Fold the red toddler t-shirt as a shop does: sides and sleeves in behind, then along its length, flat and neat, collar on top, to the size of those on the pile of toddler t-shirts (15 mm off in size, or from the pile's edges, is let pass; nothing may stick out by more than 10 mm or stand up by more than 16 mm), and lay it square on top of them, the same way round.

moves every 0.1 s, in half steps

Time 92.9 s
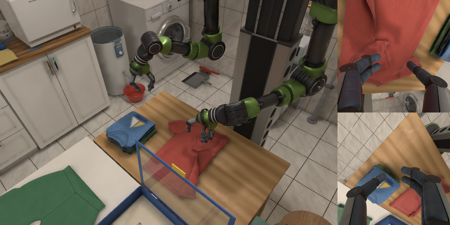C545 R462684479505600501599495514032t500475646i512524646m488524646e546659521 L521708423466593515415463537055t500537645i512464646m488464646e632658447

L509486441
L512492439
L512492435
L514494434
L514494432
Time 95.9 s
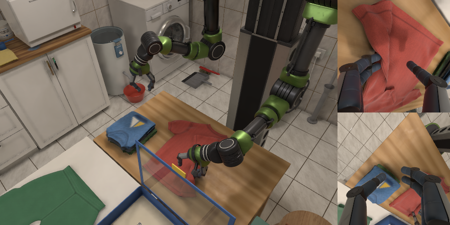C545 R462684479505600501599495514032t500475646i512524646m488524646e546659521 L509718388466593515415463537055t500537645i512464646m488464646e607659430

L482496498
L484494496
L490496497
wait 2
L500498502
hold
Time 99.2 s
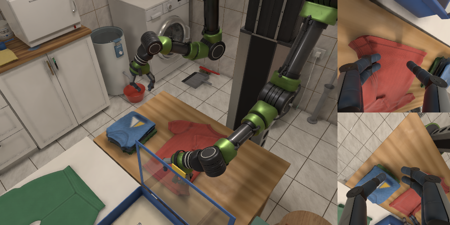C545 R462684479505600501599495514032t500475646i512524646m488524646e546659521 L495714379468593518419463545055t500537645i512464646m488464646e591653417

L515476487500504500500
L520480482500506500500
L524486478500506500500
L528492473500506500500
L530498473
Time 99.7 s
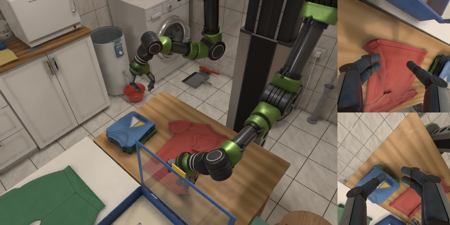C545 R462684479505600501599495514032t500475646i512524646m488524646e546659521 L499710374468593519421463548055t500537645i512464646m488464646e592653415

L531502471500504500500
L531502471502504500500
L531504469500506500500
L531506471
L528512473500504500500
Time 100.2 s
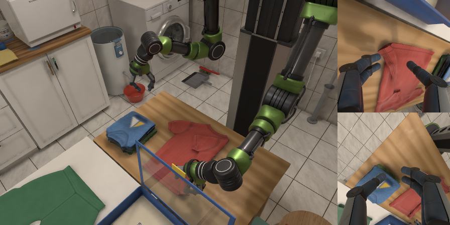C545 R462684479505600501599495514032t500475646i512524646m488524646e546659521 L506712367469593520422463551055t500537645i512464646m488464646e593652412

L522520478
L515528485
L507532491
L500530498
L494526503
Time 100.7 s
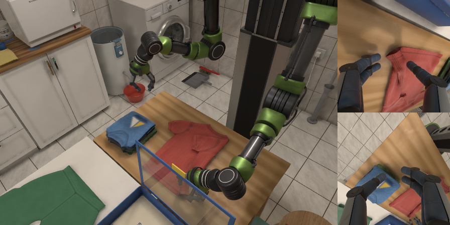C545 R462684479505600501599495514032t500475646i512524646m488524646e546659521 L508718365469593521423463551055t500537645i512464646m488464646e592651409

L489520509
L485514511
L485508515
L487502513
L489500515
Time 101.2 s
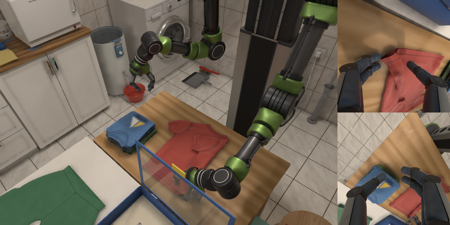C545 R462684479505600501599495514032t500475646i512524646m488524646e547659521 L505721367469593521423463551055t500537645i512464646m488464646e590650408

L487498515
L487494515
L487490513
L487488511
L487486511
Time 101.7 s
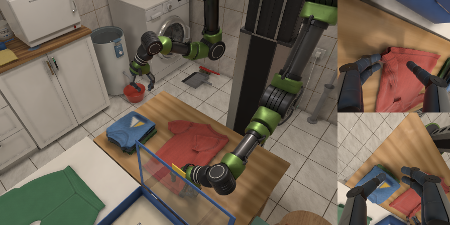C545 R462684479505600501599495514032t500475646i512524646m488524646e546659521 L502719370469593521423463551055t500537645i512464646m488464646e589650410

L487484511
L487486513
L485488513
L485490513
L483492514
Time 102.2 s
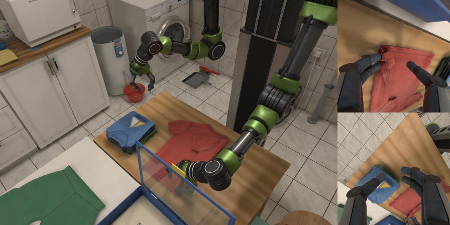C545 R462684479505600501599495514032t500475646i512524646m488524646e546659521 L498717372469593521422463551055t500537645i512464646m488464646e588650411

L483494514
L483496514
L485498513
L485500515
L485500515
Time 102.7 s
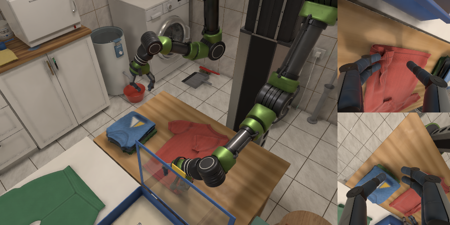C545 R462684479505600501599495514032t500475646i512524646m488524646e546659521 L494717375469593521423463551055t500537645i512464646m488464646e587650411

L485502513
L487502509
L493500507
hold
hold
hold
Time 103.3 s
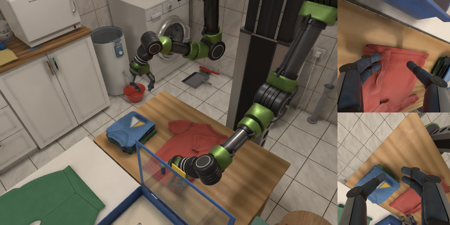C545 R462684479505600501599495514032t500475646i512524646m488524646e546659521 L492717377469593521423463551055t500537645i512464646m488464646e585650412

L496502504
L491504509
L487504511
L485504511
L485504511
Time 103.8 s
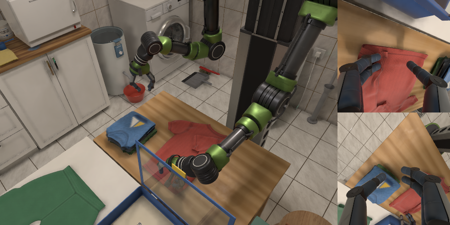C545 R462684479505600501599495514032t500475646i512524646m488524646e546659521 L489718378469593521422463551055t500537645i512464646m488464646e584649411

L485502513
L485500515
L483498516
L485496515
L487492515
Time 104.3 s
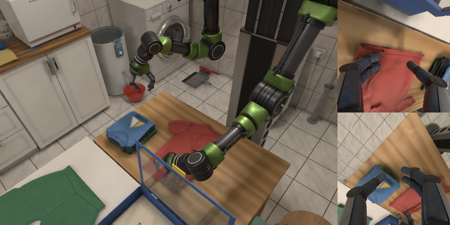C545 R462684479505600501599495514032t500475646i512524646m488524646e547659521 L486718382469593521422463551055t500537645i512464646m488464646e582648412

L493486515
L499480512
L505478508
L509478505
L509480505
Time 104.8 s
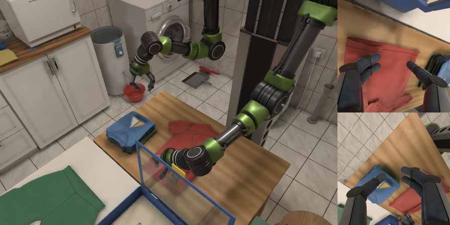C545 R462684479505600501599495514032t500475646i512524646m488524646e547659521 L485714384469593521423463551055t500537645i512464646m488464646e583650414

L508480503
L510480501
L510482501
L508488501
hold
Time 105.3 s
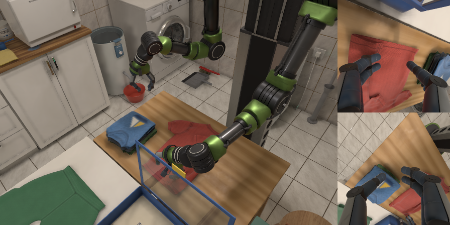C545 R462684479505600501599495514032t500475646i512524646m488524646e546659521 L487711384469593521422463551055t500537645i512464646m488464646e585651415

hold
hold
R500504498499512492500 L506494497
R500510496501524486500 L512492495498500498500t500499500i500501500m500501500
R497514494500530480500 L515490491498498498500
R497514494500532480500 L517490490
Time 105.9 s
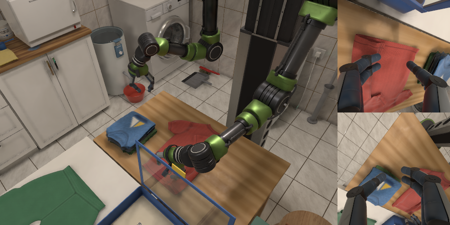C545 R462686478512599500599488503032t500475646i512524646m488524646e543659519 L488710383470593520422464551055t500536645i512465646m488465646e586651415

R497512494500534480500 L517490490498498498500
R499512494498534480500 L517490492t500499500
R499512494498534480500 L517488492498498496500
R499514494496536480500 L519488490
R499514492496536482500 L519488490498498496500
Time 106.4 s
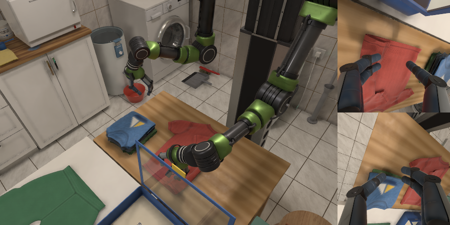C545 R462689477527596494593472478032t500475646i512524646m488524646e535660514 L492708381471594518421466550053t500535645i512465646m488465646e588652416

R501514494494536482500 L519488490
R501514494494538482500 L519488490498498496500t500496500i500503500m500503500
R504512496493538485500 L519488490t500499500i500502500m500502500
R503512494493538487500 L521488490498496496500t500496500i500503500m500504500
R506512495493540489500 L521488490t500499500i500500501m500501500
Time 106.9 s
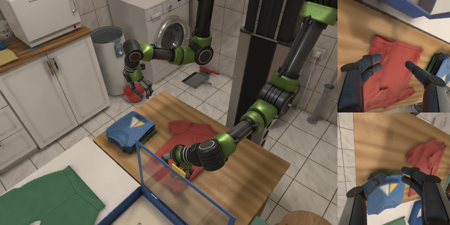C545 R462692475535591480579459454032t500475646i512524646m488524646e531659513 L496705378473595516419468550049t500533645i512467646m488467647e591653417

R506512495493540489500 L523488490498496496500t500501500i500501500
R508510495493540491500 L521488490t500501500
R510510497493542493500 L521488490498498496500
R510510497493542495500 L521488490498498496500t500499500m500501500
R510510497493542495500 L523488490498496496500
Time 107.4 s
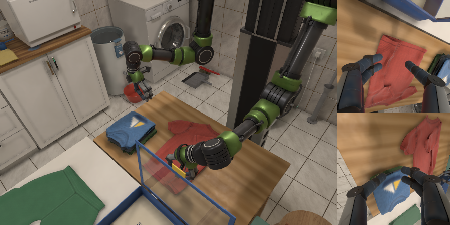C545 R463695473532587464558451434032t500475646i512524646m488524646e533660514 L500703376475596514417471548048t500533645i512468646m488468647e593654417

R512508495493542495500 L525488490498496496500
R512508495493544495500 L525488490498496496500i500501500
R512508495494544497500t500501500 L523488490498496496500
R513506493492544497500 L523488490500496496500t500496500i500503500m500503500
R513506493492542499500 L523486490500496496500t500499500i500502500m500502500
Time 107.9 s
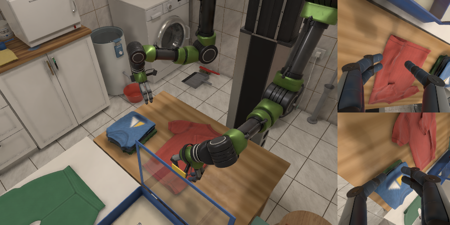C545 R465697471521584450531446422031t500475646i512524646m488524646e538660516 L505701373478597512415474546046t500532645i512469646m488469647e595655418

R513506493494544499500 L525488490498496496500t500496499i500503499m500503499
R515508493494544499500 L525488490498496496500t500499500i500501500m500501500
R515506493494544499500 L525488490498496496500t500501500
R515506493494544499500 L525488490497496494500t500500501
R515506491494544501500 L525488490497494494500t500501500
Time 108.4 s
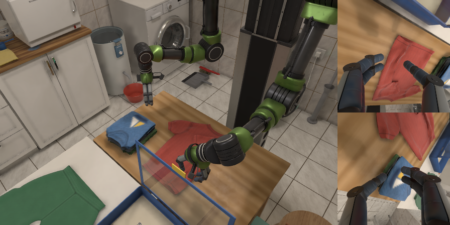C545 R468698469503581442503442419031t500476645i512524646m488524646e545659519 L511698370480598510413478544042t500530645i512471646m488471646e597655419

R515506491494544501500 L525490490t500499500
R515506491494544501500 L525488490498494496500i500501500
R517506490496544500500t500501500 L525488492498494496500i500501500
R517508490496544500500t500501500i500499500m500499500 L525490492498494496500t500496499i500503499m500503499
R517508488498544500500t500499500 L527490491498496496500t500499500i500501500m500501500
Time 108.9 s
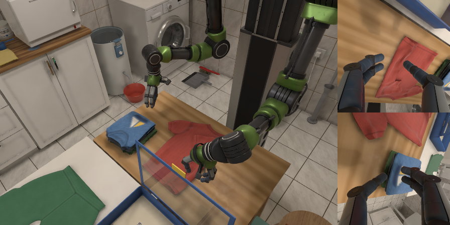C545 R470700467482579442476439424030t500476645i512524646m488524646e553658523 L516696368483598508410481540040t500529645i512472646m488472646e599656420

R517508488498544500500t500499500 L527490489497496494500
R517506488498544500500 L525490490497496494500
R517508488498544500500 L525490492497494494500
R517508488500544500500 L525490492498494496500m500501500
R519508488502544500500 L526490494500494496500
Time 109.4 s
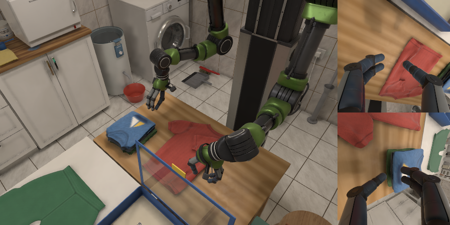C545 R473702464463579451452439437030t500476646i512523646m488523646e556657529 L522694365486599505408485537039t500528645i512472646m488472646e601656421

R519508490504544498500t500501500 L526490494500494496500m500501500
R519508490504544496500 L525490492498494496500t500496500i500503500m500502500
R519508490503544494500 L525492492497494494500t500499500i500499500m500499500
R521508490503542492500 L526492494497494494500i500501500m500501500
R521508490505542491500 L526490494500492496500
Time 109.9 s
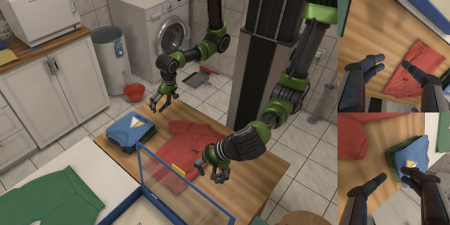C545 R477704462452582468432442455029t500476645i512523646m488523646e554657532 L527692364490599504406489533037t500527645i512473646m488473646e603657422

R521508492505542489500 L526492494500492496500
R523510492505542489500 L526492494498494496500
R523510492503540488500 L524492496497494494500
R523510490503540486500t500501500 L524492496498494496500
R523510492502538484500t500504499i500498500m500498500 L524492496500492496500i500501500
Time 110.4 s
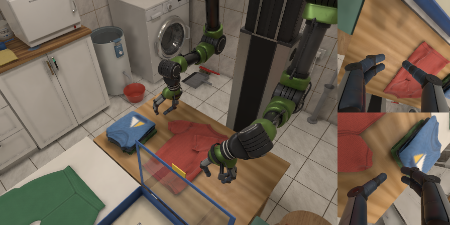C545 R482707460452587487416450478029t500477645i512523646m488523646e549658530 L533691362493600502404492528036t500527645i512474646m488474646e604657423

R523510492502538484500t500501500i500501500m500501500 L524494496500492496500
R523512490502538484500t500499500i500499500m500499500 L524494496500494496500
R523514490502536482500 L522494496500494496500
R521514490500534478500 L522492496498494496500t500496499i500502500m500503500
R521514492498532476500 L522492496498494496500t500499500i500499500m500499500
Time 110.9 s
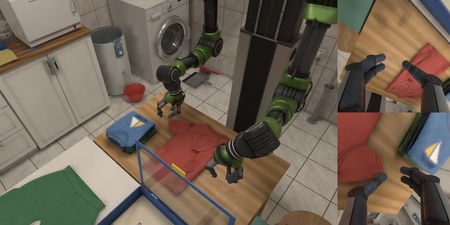C545 R487710458462593501407462503028t500477645i512522646m488522646e545659526 L538690361495600501403495522035t500526645i512475646m488474646e606658424

R520514494495530472500 L522494496498494496500t500496499i500503499m500503499
R520516494495528472500 L522494496500492496500t500501500i500500501m500500501
R520516494493526470500 L522494498500492496500
R518516494493524469500 L520494498500494496500t500501500i500499500m500499500
R518516494491522469500t500504499i500498500m500498500 L520496498500494496500t500500501
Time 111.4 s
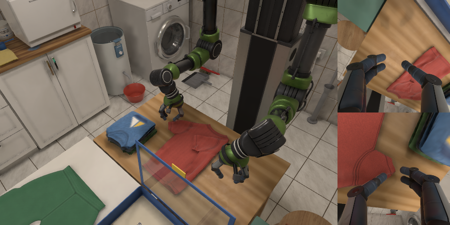C545 R492714456484599504404484525028t500477645i512522646m488522646e543659522 L542688360498600500402498517033t500526645i512475647m488475647e607658425

R516516497491520471500t500499500i500501500m500501500 L518496496500494496500t500500501
R512510499494514480500t500500501i500500501m500500501 L512496499
R506504499m500501500
hold
Lm500501501
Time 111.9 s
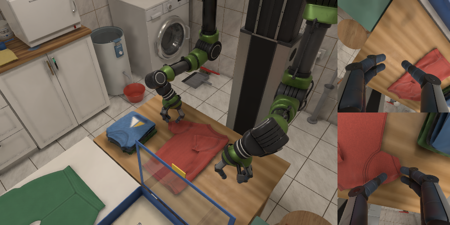C545 R494716455498600501406498534027t500477646i512521647m488522646e542659520 L545688359500600500401500515034t500526646i512475646m488475647e607658425

Rt500500499
Rt500499499i500501499m500501500 Lm500501500
R500502502498498500500
R498504500498496498500t500497500i500503500m500502500
R498506500500494498500
R496508498500492498500t500496500i500504500m500504500
R496514498500490498500m500503500
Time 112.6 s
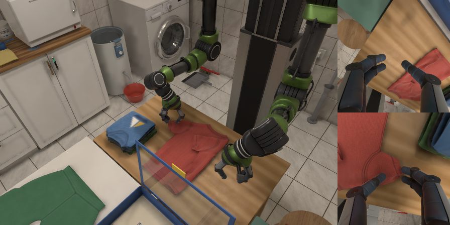C545 R494717455499600500405499531033t500474645i512524647m488524646e541659519 L545688359500600500401500515033t500526646i512475646m488476646e607658425

R496518500500490498500
R498522502500492498500
R498522502498494496500 L502498502
R500522500498496496500
R500520500498496498500
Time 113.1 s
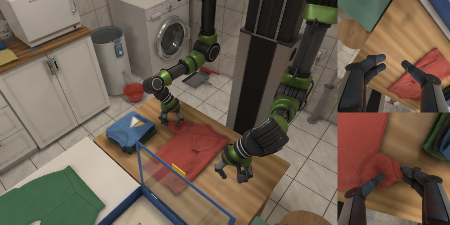C545 R493722455501600499403501525037t500472645i512526646m488526646e539660518 L545688359500600500401500515033t500526646i512475646m488476646e607658425

R500516502500498498500
R500512502
R502508502
R504504500t500503500i500498500m500498500
R506502499t500508498i500494499m500493499
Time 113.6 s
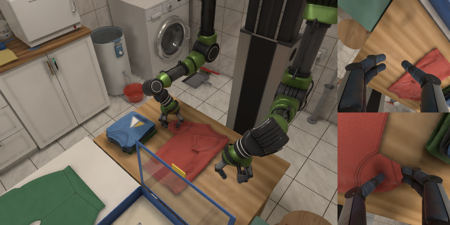C545 R493724455502600499403502524036t500473645i512526646m488526646e539660517 L545688359500600500401500515033t500526646i512475646m488476646e607658425

R508502499t500518494i500486496m500486496
Rt500527488i500478492m500478492
R506500501t500525488i500479492m500479492
R506498501t500516493i500485495m500485495
R508498501t500506499i500492499m500492499
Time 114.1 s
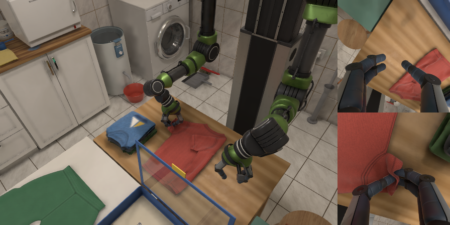C545 R494725455502600499403502524000t500495637i512509641m488509641e539660518 L545688359500600500401500515033t500526646i512475646m488476646e607658425

Rt500502502i500496501m500496501
Rt500499503i500499501m500499501
Rt500497503i500500501m500500501
Rt500496503i500501501m500500501
Ri500501501m500501501
Rt500497502i500501501
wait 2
Rt500498501m500501501
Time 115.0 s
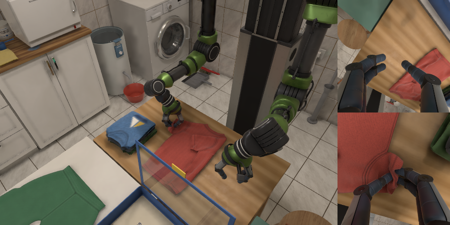C545 R495724454502600499403502524005t500489644i512511646m488511646e539660518 L545688359500600500401500515033t500526646i512475646m488476646e607658425

Ri500501501
Rt500502500i500498500m500498500
Rt500511495i500490496m500490496
Rt500521488i500481491m500482491
Rt500524486i500479490m500480490
hold
Rt500522487i500482491
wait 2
R502490500500502504500
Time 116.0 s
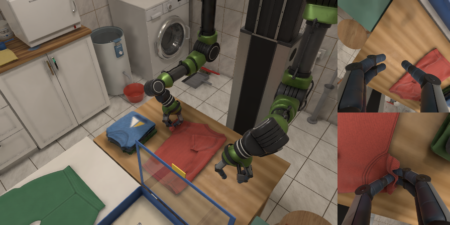C545 R495724454502600499403502525000t500494642i512507644m488507644e539660518 L545688359500600500401500515033t500526646i512475646m488476646e607658425

R504480498501506508500
R508472497503508512500
R508470495503510514500
R510470495505510516500
R511470493505512516500
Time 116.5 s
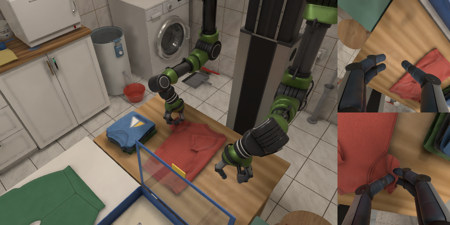C545 R496718453492600503405492531000t500494642i512507644m488507644e542659521 L545688359500600500401500515033t500526646i512475646m488476646e607658425

R513468491505514516500i500481490
R515470491505514516500
R517470490505516516500
R517470488506516518500
R521470484506516518500
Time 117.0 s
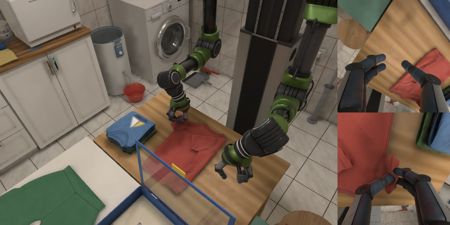C545 R499712451480598509411478541000t500494642i512507644m488507645e543659524 L545688359500600500401500515033t500526646i512475646m488476646e607658425

R524470482508518517500
R526472479508518517500
R528474477510518517500
R530480477510520517500
R532482475510520517500m500481490
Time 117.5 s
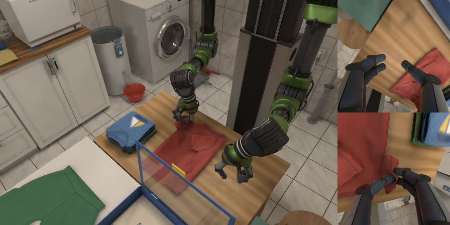C545 R505706446469593520422464551000t500494642i512507644m488507645e540659524 L545688359500600500401500515033t500526646i512475646m488476646e607658425

R534486473510520517500
R535488471512518517500
R537490468513518515500
R539492466513520515500
R541496464513520515500
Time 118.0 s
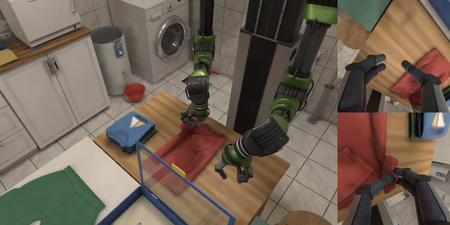C545 R512704439462586534436449557000t500494642i512507645m488507645e537660516 L545688359500600500401500515033t500526646i512475646m488476646e607658425

R541500464513518515500
R541506466513518515500
R541514466513516513500
R539520468513516511500
R537522470511514511500
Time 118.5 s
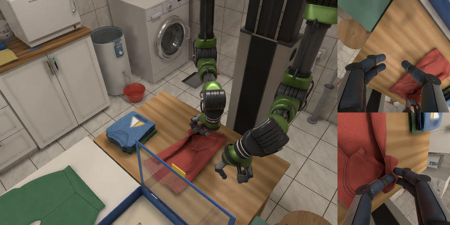C545 R521706431458577548449436558000t500494642i512507645m488507645e536659502 L545688359500600500401500515033t500526646i512475646m488476646e607658425

R534524473509514509500
R532526475507512507500
R528528477507510505500
R526530479504510504500
R523530484504508502500
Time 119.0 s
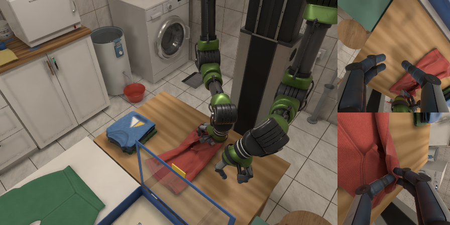C545 R528713426459572556458430558000t500494642i512507645m488507645e538657492 L545688359500600500401500515033t500526646i512475646m488476646e607658425

R519530486502508502500
R515528489502506502500
R513526491500506500500
R508518495
R504508500
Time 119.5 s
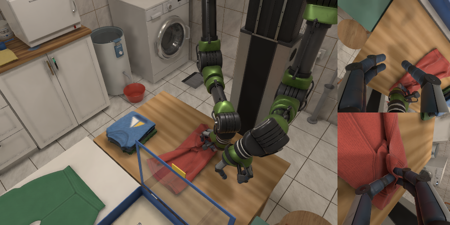C545 R531718423461571559461429559000t500494642i512507645m488507645e539655486 L545688359500600500401500515033t500526646i512475646m488476646e607658425

hold
hold
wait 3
R498500502500500502500
hold
hold
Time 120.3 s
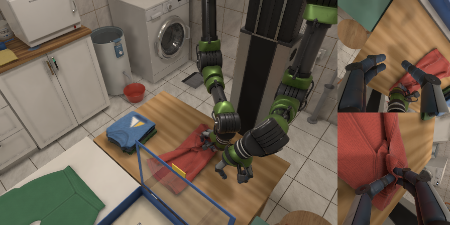C545 R531719423461570559462429559000t500494642i512507645m488507645e539655486 L545688359500600500401500515033t500526646i512475646m488476646e607658425

hold
R496498504
R495500509
R491502511
R489504513
R487504511
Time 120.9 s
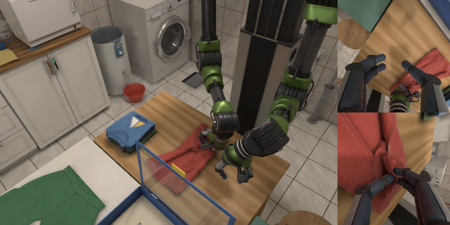C545 R529719425461570559462429559000t500494642i512507645m488507645e539655488 L545688359500600500401500515033t500526646i512475646m488476646e607658425

R489502509t500521487
R496498504t500514492i500488494m500487494
R502496502t500501500i500499499m500499499
R504494500t500488504i500511502m500510502
R506494497i500509502m500509502
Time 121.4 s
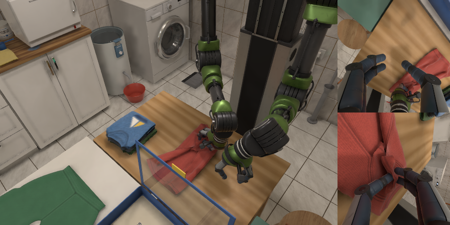C545 R528719425461570559462429559006t500489644i512512646m488512646e538656488 L545688359500600500401500515033t500526646i512475646m488476646e607658425

R506494497t500482503i500515502m500515502
R506494497t500494501i500505501m500506501
R504494498t500492500i500508500m500508500
R506494497498500498500t500497500i500503500m500503500
R506488497491502495500t500495500i500505500m500505500
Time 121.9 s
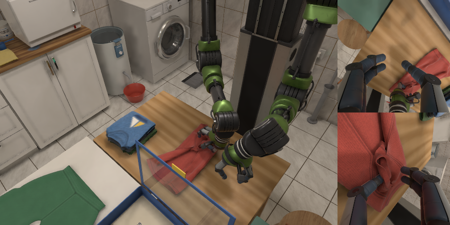C545 R530718424461571559461430559031t500475646i512523647m488523647e539655487 L545688359500600500401500515033t500526646i512475646m488476646e607658425

R506482497485502489500
R504478498479502486500t500496500i500505500m500505500
R502478500474502484500i500503500
R500480502472502482500t500497500i500504500m500503500
R498482504472504482500t500497500m500503500
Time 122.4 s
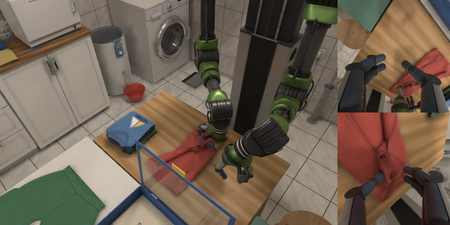C545 R531714423471584545455446571041t500470646i512529647m488529647e537658496 L545688359500600500401500515033t500526646i512475646m488476646e607658425

R497484508472504481500
R493484511470504481500t500497500i500503500m500503500
R489486513468504481500
R487486513466504481500t500498500i500503500m500502500
R487488515466506481500
